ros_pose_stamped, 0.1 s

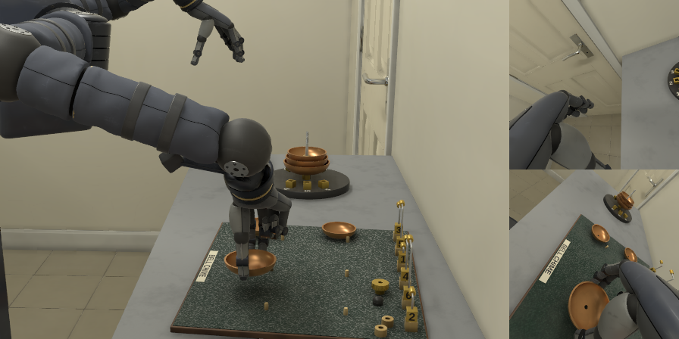R 210 -584 61, 0 0 -100, 65 76 0, 66, tips 15 5 124, 24 86 125, 6 87 125, -10 41 57, -22 40 52. L 484 105 247, 0 0 -100, -100 0 0, 96, tips 15 12 123, 21 -106 124, 4 -106 125, -13 -107 122, -28 -104 102. Base. Camera -248 -1460 491, 45 85 -29, 88 -47 0
right_pose: {position: {x: 0.2102, y: -0.5835, z: 0.0610}, orientation: {x: 0.348, y: 0.937, z: 0.000, w: 0.001}}
right_gripper: {position: 0.0663}
right_thumb: {thumb_x: 0.0149, thumb_y: 0.0051, thumb_z: 0.1244}
right_index: {index_x: 0.0239, index_y: 0.0862, index_z: 0.1253}
right_middle: {middle_x: 0.0063, middle_y: 0.0867, middle_z: 0.1253}
right_ring: {ring_x: -0.0103, ring_y: 0.0411, ring_z: 0.0569}
right_little: {little_x: -0.0216, little_y: 0.0404, little_z: 0.0518}
left_pose: {position: {x: 0.4835, y: 0.1046, z: 0.2475}, orientation: {x: 0.707, y: -0.707, z: 0.000, w: 0.000}}
left_gripper: {position: 0.0960}
left_thumb: {thumb_x: 0.0151, thumb_y: 0.0120, thumb_z: 0.1231}
left_index: {index_x: 0.0211, index_y: -0.1057, index_z: 0.1242}
left_middle: {middle_x: 0.0040, middle_y: -0.1062, middle_z: 0.1253}
left_ring: {ring_x: -0.0125, ring_y: -0.1069, ring_z: 0.1216}
left_little: {little_x: -0.0281, little_y: -0.1044, little_z: 0.1022}
base: {forward: 0.0000, left: 0.0000, turn_left: 0.000}

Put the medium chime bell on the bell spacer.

right_pose: {position: {x: 0.2433, y: -0.5449, z: 0.0717}, orientation: {x: 0.348, y: 0.937, z: 0.001, w: 0.001}}
right_gripper: {position: 0.0515}
right_thumb: {thumb_x: 0.0152, thumb_y: 0.0173, thumb_z: 0.1244}
right_index: {index_x: 0.0235, index_y: 0.0792, index_z: 0.1252}
right_middle: {middle_x: 0.0062, middle_y: 0.0807, middle_z: 0.1251}
right_ring: {ring_x: -0.0105, ring_y: 0.0413, ring_z: 0.0567}
right_little: {little_x: -0.0214, little_y: 0.0408, little_z: 0.0512}
left_pose: {position: {x: 0.4842, y: 0.1048, z: 0.2472}, orientation: {x: 0.707, y: -0.707, z: 0.000, w: 0.001}}
